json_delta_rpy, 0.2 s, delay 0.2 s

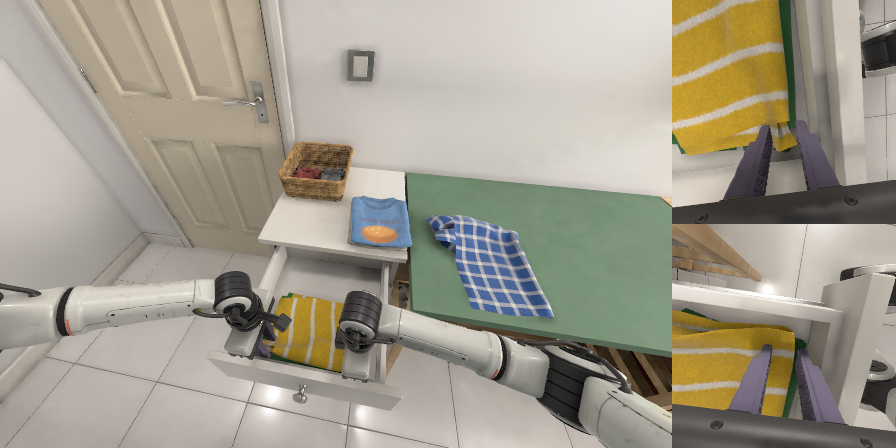R 330 -49 695, 0 -3 -100, -99 17 0, 30. L 369 170 694, 0 -4 -100, -99 17 -1, 30. Base. Head 0 45. Camera 151 0 1341, 71 0 -71, 0 -100 0

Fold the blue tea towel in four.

{"right": {"position": {"x": 4.7, "y": -0.9, "z": 23.5}}, "left": {"position": {"x": 4.6, "y": -0.7, "z": 24.5}}}
